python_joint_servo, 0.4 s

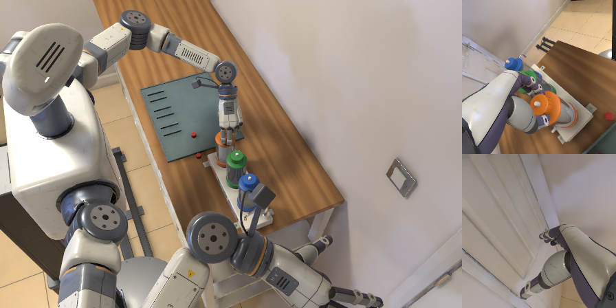R joints 57 108 -20 129 57 -81 131, 435 -504 666, 88 0 -48, 6 -99 12, 96, tips 15 -12 123, 21 106 124, 4 106 125, -13 107 122, -28 104 102. L joints 74 48 -94 88 117 -62 -78, 498 176 183, 0 0 -100, 27 96 0, 34, tips 15 -22 124, 24 -70 125, 6 -70 125, -10 -43 56, -22 -42 51. Torso joints 899. Base. Camera 183 -637 1269, 23 54 -81, 93 -37 1
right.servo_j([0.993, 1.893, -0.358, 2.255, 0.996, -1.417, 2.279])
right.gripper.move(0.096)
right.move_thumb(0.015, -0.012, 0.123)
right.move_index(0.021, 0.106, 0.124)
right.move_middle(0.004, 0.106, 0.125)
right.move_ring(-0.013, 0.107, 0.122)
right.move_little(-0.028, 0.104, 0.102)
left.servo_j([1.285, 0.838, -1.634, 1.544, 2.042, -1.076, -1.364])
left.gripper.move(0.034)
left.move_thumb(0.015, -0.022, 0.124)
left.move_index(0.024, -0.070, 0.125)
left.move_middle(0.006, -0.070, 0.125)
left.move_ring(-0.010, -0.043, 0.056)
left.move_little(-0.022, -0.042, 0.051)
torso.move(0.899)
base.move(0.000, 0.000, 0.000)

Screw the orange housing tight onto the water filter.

right.servo_j([0.996, 1.896, -0.358, 2.257, 0.999, -1.417, 2.280])
left.servo_j([1.329, 0.584, -1.662, 1.284, 2.017, -1.591, -2.056])
left.gripper.move(0.018)
left.move_thumb(0.017, -0.055, 0.113)
left.move_index(0.022, -0.053, 0.120)
left.move_middle(0.005, -0.054, 0.120)
left.move_little(-0.021, -0.041, 0.052)
